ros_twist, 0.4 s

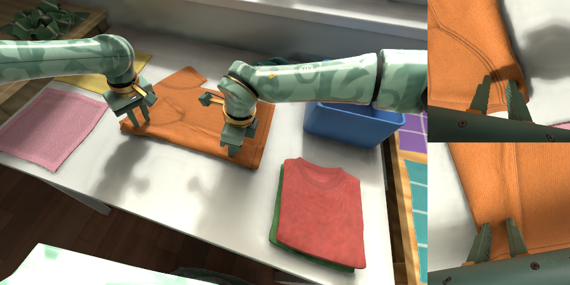R 483 19 25, -1 -1 -100, 99 -12 -1, 23. L 517 297 27, -1 1 -100, -78 62 2, 24. Base. Head 12 57. Camera 187 14 500, 53 11 -84, 20 -98 0

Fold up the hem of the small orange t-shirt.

right_twist: {linear: {x: -0.001, y: 0.001, z: -0.024}, angular: {x: 0.00, y: 0.00, z: 0.00}}
right_gripper: {position: 0.023}
left_twist: {linear: {x: 0.000, y: 0.001, z: -0.025}, angular: {x: 0.00, y: 0.00, z: 0.00}}
left_gripper: {position: 0.024}
cmd_vel: {linear: {x: 0.000, y: 0.000}, angular: {z: 0.000}}
head: {pan: 0.00, tilt: 0.00}
